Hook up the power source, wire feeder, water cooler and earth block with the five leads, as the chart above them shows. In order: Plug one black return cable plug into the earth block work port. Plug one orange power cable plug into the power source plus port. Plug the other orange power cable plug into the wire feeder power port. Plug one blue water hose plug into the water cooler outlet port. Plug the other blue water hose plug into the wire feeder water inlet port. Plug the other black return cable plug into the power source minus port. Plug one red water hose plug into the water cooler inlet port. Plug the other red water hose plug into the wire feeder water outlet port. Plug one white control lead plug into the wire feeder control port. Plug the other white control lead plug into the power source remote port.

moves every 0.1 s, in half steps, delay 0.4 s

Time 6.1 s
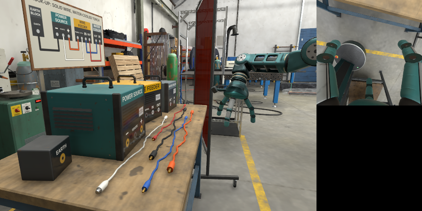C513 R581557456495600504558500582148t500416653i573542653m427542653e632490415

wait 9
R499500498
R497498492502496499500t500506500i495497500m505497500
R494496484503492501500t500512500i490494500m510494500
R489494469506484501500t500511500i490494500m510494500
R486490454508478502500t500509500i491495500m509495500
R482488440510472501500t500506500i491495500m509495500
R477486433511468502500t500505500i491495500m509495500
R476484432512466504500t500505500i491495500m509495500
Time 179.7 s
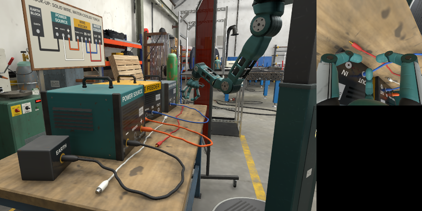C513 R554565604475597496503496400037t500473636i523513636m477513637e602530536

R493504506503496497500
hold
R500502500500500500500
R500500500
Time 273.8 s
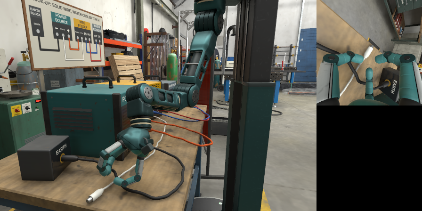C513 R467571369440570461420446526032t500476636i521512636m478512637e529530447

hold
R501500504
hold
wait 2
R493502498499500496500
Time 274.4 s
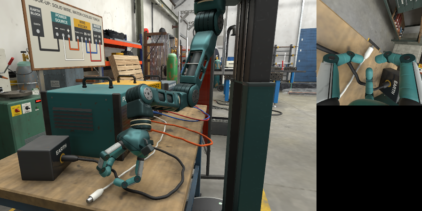C513 R467571369440570460420446527032t500476636i521512636m478512637e528530447

R486504494497500490500
R477508486495500483500
R472514481493500475500
R468520482493498475500
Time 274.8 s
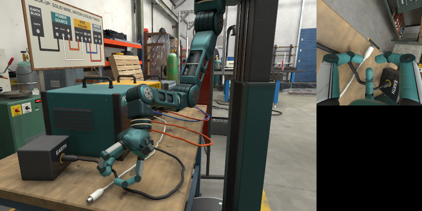C513 R467572369441570460420447526032t500476636i521512636m478512637e529530447

R473524485492498479500
R483526490494500485500
R493526496498500492500
R499522498
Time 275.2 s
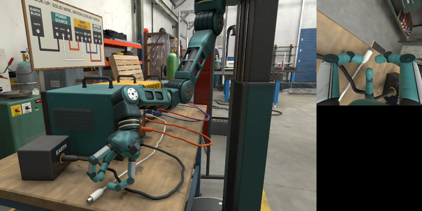C513 R462574366451576457413460529032t500476636i521512636m478512637e522525444

R500514500
hold
Rt500504501i496498501m504497500
hold
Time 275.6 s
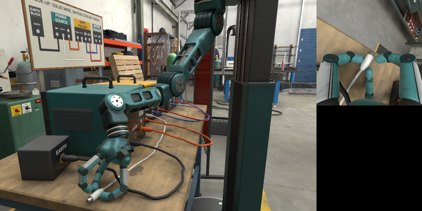C513 R459580363458579455410469529032t500476636i521512636m479512637e514518440

Rt500504500i496498500
R501512502500500500500t500504500i495497500m504498500
Ri495497499m504498500
Rt500503500m504498500
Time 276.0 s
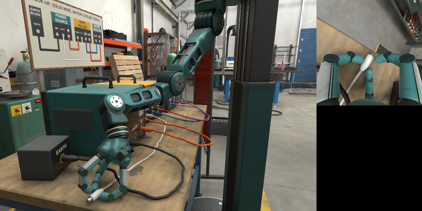C513 R459580363459579455409469529028t500478636i519511637m480511636e513517440

Rt500500499i498499498m501499499
Rt500502498i495497497m504498497
R504506499
R506498498501500504500t500503498
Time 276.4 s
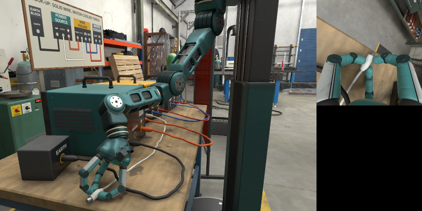C513 R459580364458579454409469529020t500482637i515509637m484509636e513517440

R510484497503500510500i497498499
R516468498504500513500
R513462496504500515500t500505497i498499500m506496497
R510470499503500512500t500506497
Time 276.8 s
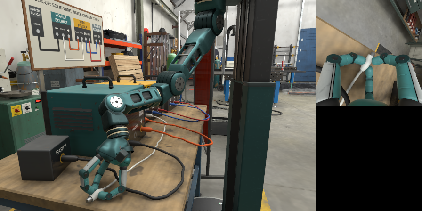C513 R459580364458579455410469529017t500482636i513507635m485509636e513517440

R506482498502500506500i497498499m507495495
Rt500507496m507495495
Rm507494495
Rm507494495
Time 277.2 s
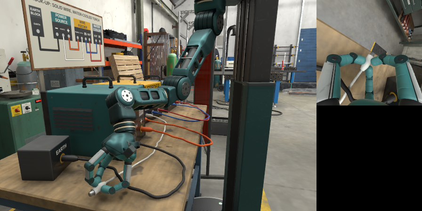C513 R461574363451575457413459528016t500482636i511506635m485509636e519522441

Rt500507495m507494494
Ri499499500m507494494
R502498501m507494494
R513498501500502500500m507493495
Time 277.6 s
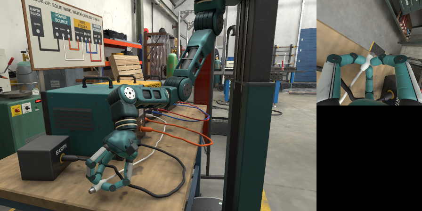C513 R462572363450575457414458528015t500482637i510506634m485509636e520522441

R525496499499504496500i500499501m507493494
R545492498498508492500i500499501m507493494
R563488497495510491500i500499501m507493494
R581488500495512491500i500499501m507492494
R592488503495514491500t500508494i500499501m507492493
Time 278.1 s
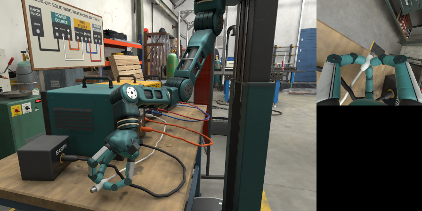C513 R463572363449575457414458529015t500482637i510506634m485509636e521523442

R598490508496514493500t500509493i499498500m508491492
R597492512496514495500t500509495i492495495m511493493
R596494517499514496500t500510494i491495494m512493492
R597494521500514500500
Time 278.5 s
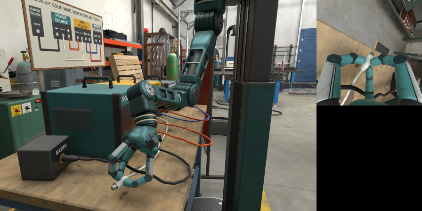C513 R478570363451577459414465537015t500482637i510506634m485509636e528528445

R593496528500514500500t500511493m512493492
R589498535500514500500
R583500543500516500500i499499501
R579500553500520500500t500509494i501501503m511494492
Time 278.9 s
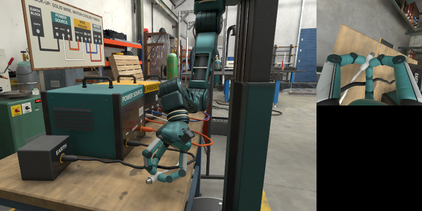C513 R500568366450578463417469547012t500482637i506504632m485508637e541535451

R577500560500520500500t500508495i503502504m510494494
R572500563500520500500
R562498568500522500500
R551498573500526500500i501501501m510494492
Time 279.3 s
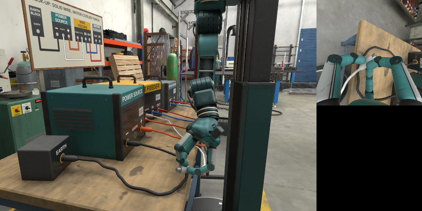C513 R519568374445578469424468556008t500483638i501501628m485509637e551540460

R534496578502530499500
R519492584502532499500t500509494i499499500m511494491
R508490587500536500500t500510493i498499499m512493490
R496490590500538500500m513493490
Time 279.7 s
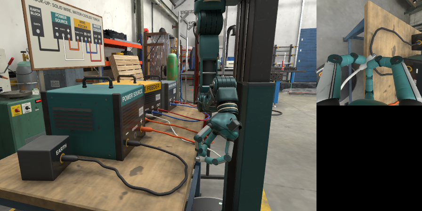C513 R534567389441577478434469568009t500483638i503502630m485509638e557542473

R482490584501536502500
R467488576501532504500i499500500
R445488565502530508500
R426490554501526510500
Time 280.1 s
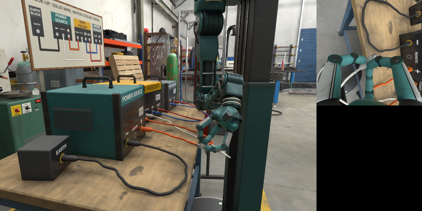C513 R537565408437578493453469583008t500483638i502501629m485509638e557543484

R411490546501524512500
R404488543502522514500
R399488541502522516500
R401488538502520516500
